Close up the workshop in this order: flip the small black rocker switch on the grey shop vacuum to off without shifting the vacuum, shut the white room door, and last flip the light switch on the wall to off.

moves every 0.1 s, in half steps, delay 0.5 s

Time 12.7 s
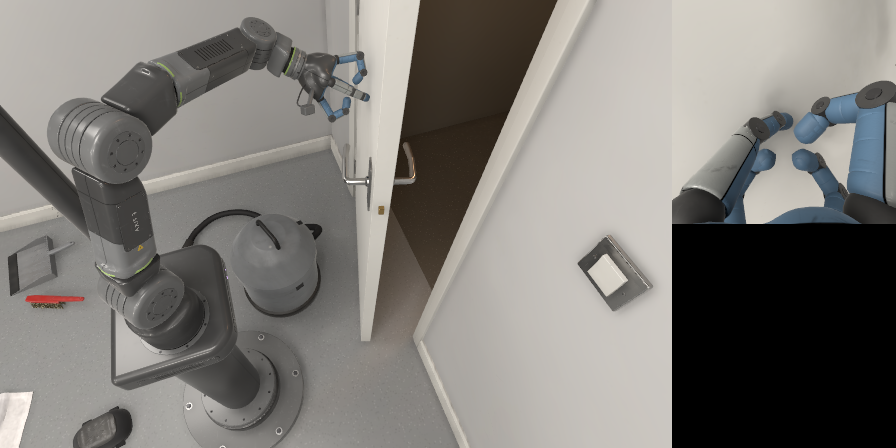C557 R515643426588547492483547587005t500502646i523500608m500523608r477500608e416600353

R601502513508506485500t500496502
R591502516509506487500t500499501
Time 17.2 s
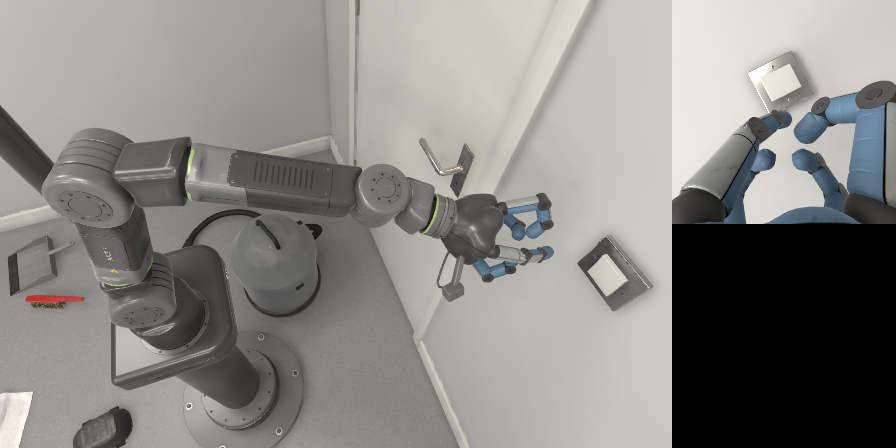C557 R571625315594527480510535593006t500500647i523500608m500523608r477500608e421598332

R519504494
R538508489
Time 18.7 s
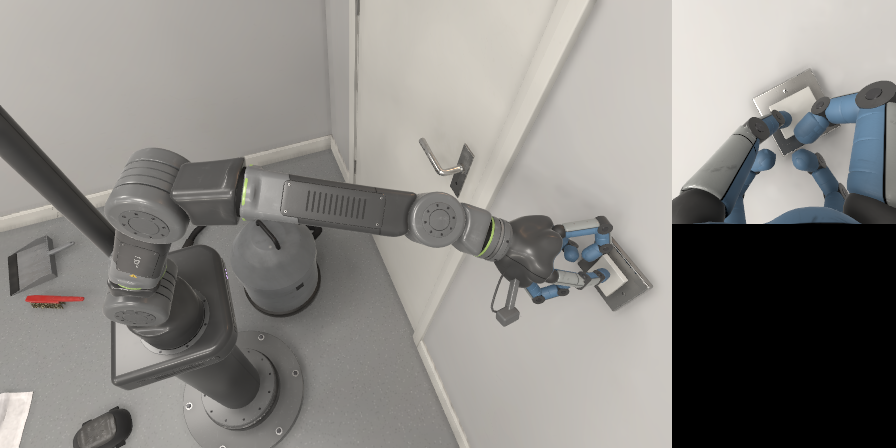C557 R588626310594526479511535593006t500501647i523500608m500523608r477500608e439604329

hold
R503502503t500497502
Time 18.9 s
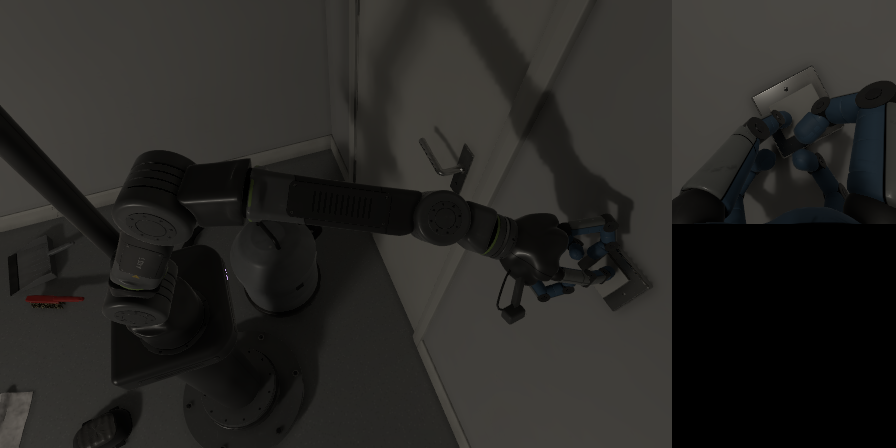C557 R590626310594526479511535593005t500501646i523500608m500523608r477500608e440605329

R486500499
R464500495t500496502
R433494489
R407490490t500501500
R396486492t500502499
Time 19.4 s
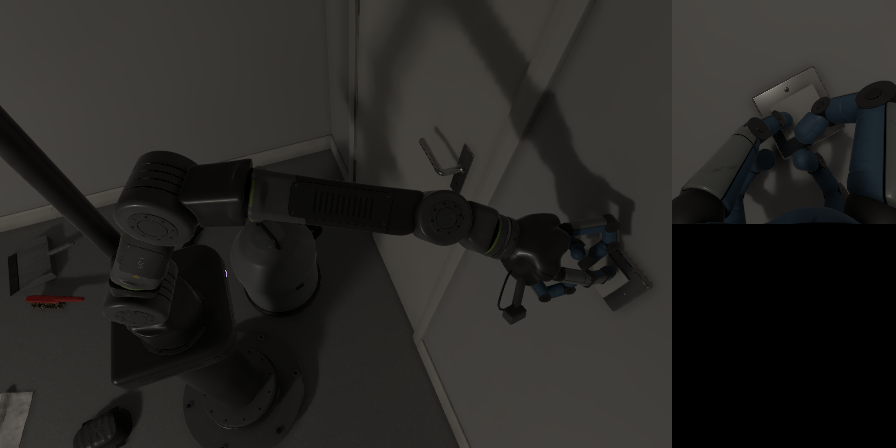C557 R590626310594526479511535593005t500502646i523500608m500523608r477500608e440605329

R391488494
R404490496
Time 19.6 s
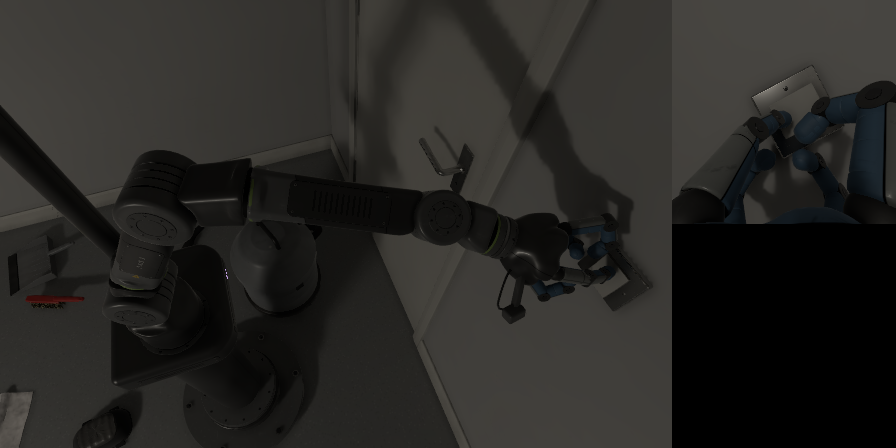C557 R589626310594526479511535593007t500499647i523500608m500523608r477500608e439605329

R421492497
R449496499
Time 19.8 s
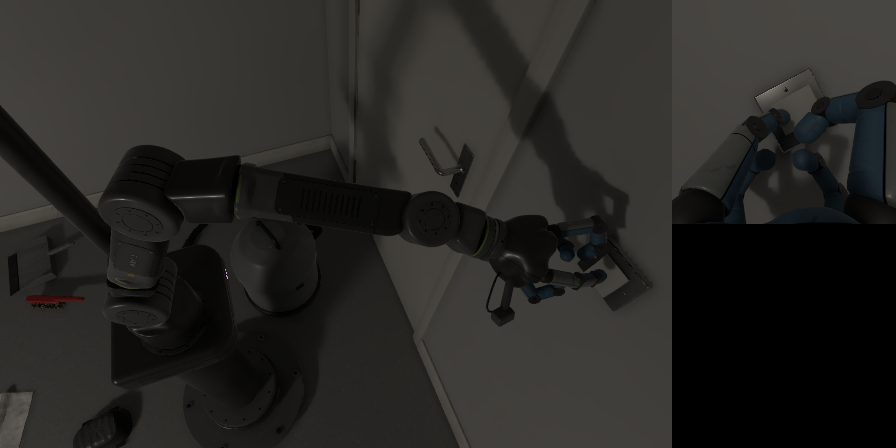C557 R582626309594526479511535593009t500498648i523500608m500523608r477500608e432601330

hold
hold
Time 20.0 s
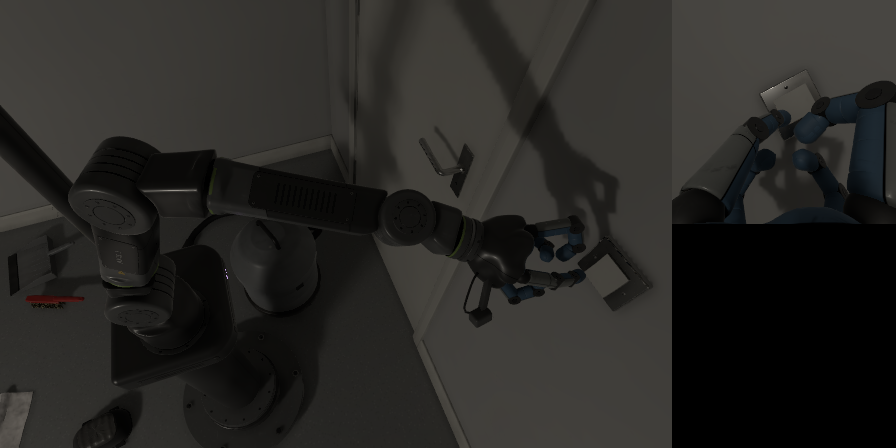C557 R574624309594526479511535593007t500500647i523500608m500523608r477500608e424598331

hold
hold
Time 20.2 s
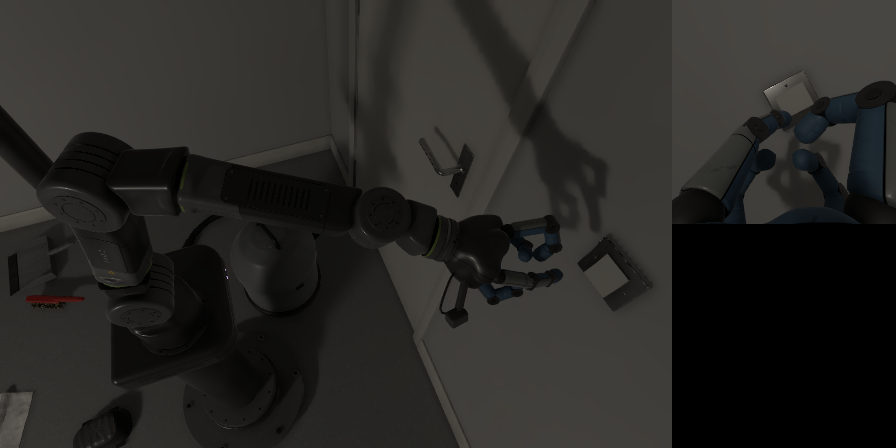C557 R567624308594526479511535593007t500500647i523500608m500523608r477500608e417597330

hold
hold
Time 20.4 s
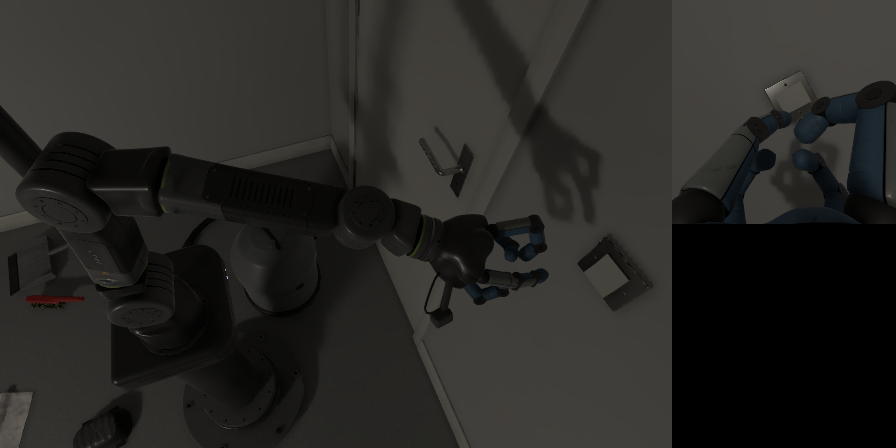C557 R564623308594526479511535593007t500500647i523500608m500523608r477500608e415596329

hold
hold
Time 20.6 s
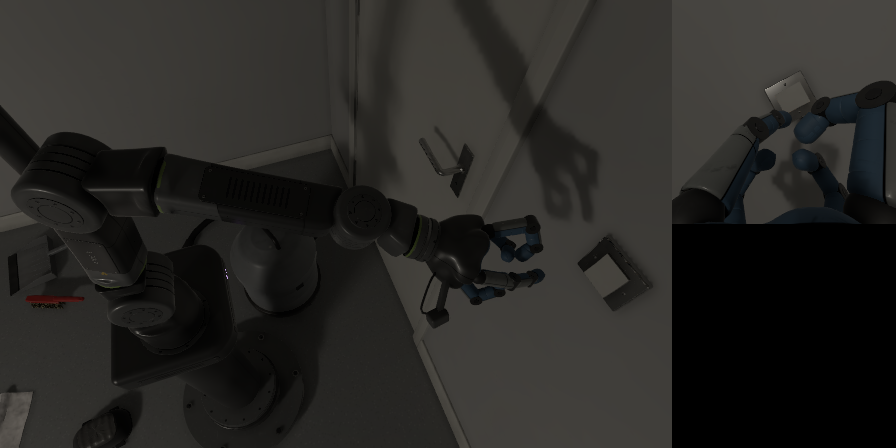C557 R563623308594526479511535593007t500500647i523500608m500523608r477500608e414596329

hold
hold
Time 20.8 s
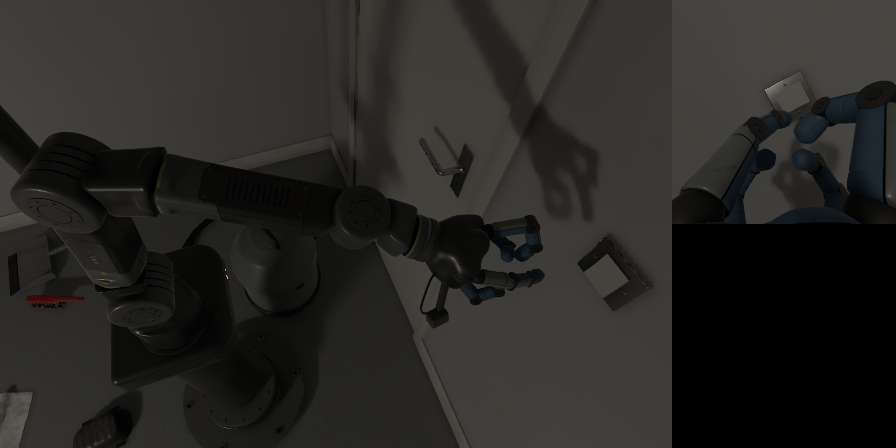C557 R563623308594526479511535593007t500500647i523500608m500523608r477500608e414596329

hold
hold
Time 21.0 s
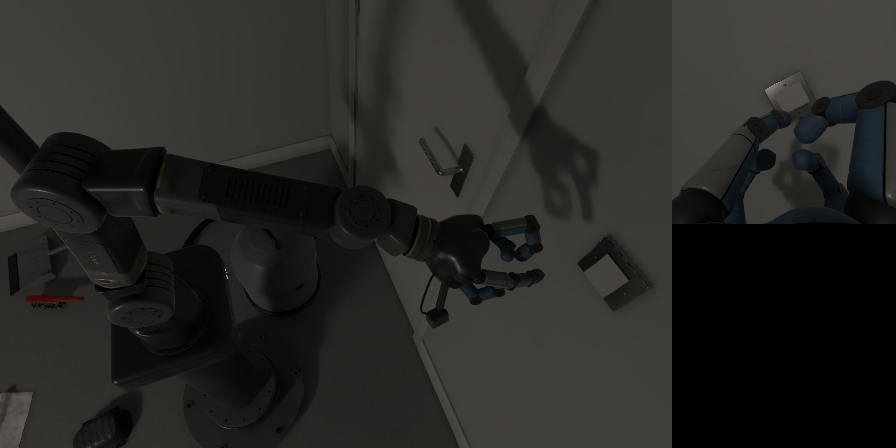C557 R563623308594526479511535593007t500500647i523500608m500523608r477500608e414596329

hold
hold
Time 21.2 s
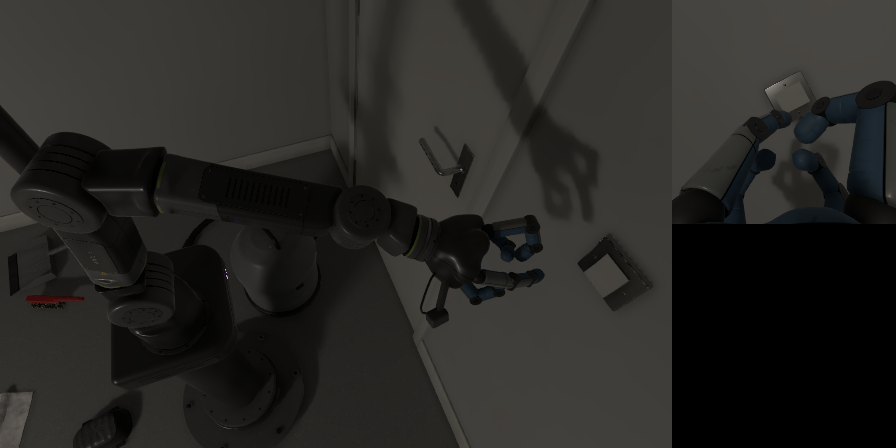C557 R563623308594526479511535593007t500500647i523500608m500523608r477500608e414596329

done
